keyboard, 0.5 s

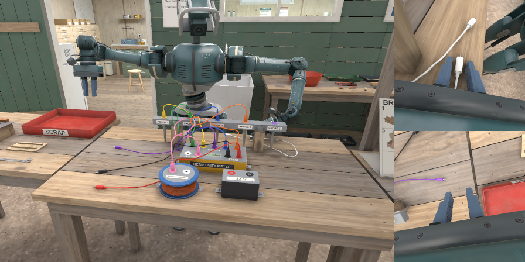R -462 284 1061, -2 99 -17, -99 1 15, 26. L 288 524 1144, -82 56 7, 9 0 100, 26. Base. Camera 539, 0 40 92, 100 0 0

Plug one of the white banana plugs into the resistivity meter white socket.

L> x26
